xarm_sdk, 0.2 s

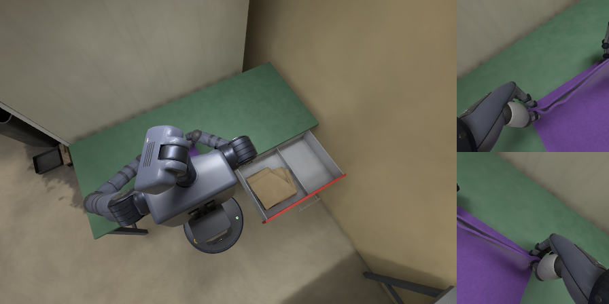R 458 -93 877, -19 13 -97, 98 6 -19, 0, tips 13 47 121, 22 58 126, 3 58 126, -13 50 122, -28 52 109. L 459 138 881, -19 -19 -96, -98 8 18, 0, tips 15 -37 126, 22 -53 126, 9 -52 126, -13 -47 122, -27 -49 109. Base. Camera -177 -26 2183, 33 -19 -92, -47 -88 1
right.set_servo_cartesian([458.3, -93.0, 877.0, -169.2, -7.9, 91.9])
right.set_gripper_position(0)
right.move_thumb(13.0, 47.5, 121.0)
right.move_index(22.0, 57.7, 126.2)
right.move_middle(3.0, 58.3, 125.9)
right.move_ring(-12.7, 49.8, 121.8)
right.move_little(-27.6, 52.0, 109.3)
left.set_servo_cartesian([458.6, 137.9, 880.7, 169.3, -11.4, -92.2])
left.set_gripper_position(2)
left.move_thumb(15.3, -37.3, 125.9)
left.move_index(21.9, -52.9, 126.4)
left.move_middle(8.7, -52.2, 126.0)
left.move_ring(-12.7, -46.7, 121.7)
left.move_little(-27.2, -49.2, 109.5)
base.move(0.0, 0.0, 0.0)

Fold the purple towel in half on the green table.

right.set_servo_cartesian([453.6, -93.4, 886.9, -169.7, -7.9, 92.0])
right.move_thumb(21.1, 79.4, 100.8)
right.move_index(19.0, 32.5, 113.8)
right.move_middle(4.7, 43.4, 118.7)
right.move_ring(-12.7, 49.8, 121.9)
right.move_little(-27.5, 52.0, 109.4)
left.set_servo_cartesian([453.8, 137.5, 890.6, 169.8, -11.3, -92.3])
left.set_gripper_position(0)
left.move_thumb(22.3, -86.1, 97.2)
left.move_index(18.1, -25.0, 112.1)
left.move_middle(4.7, -38.5, 118.4)
left.move_ring(-12.7, -47.4, 121.6)
left.move_little(-27.5, -49.8, 109.5)
base.move(-0.1, 0.0, 0.0)
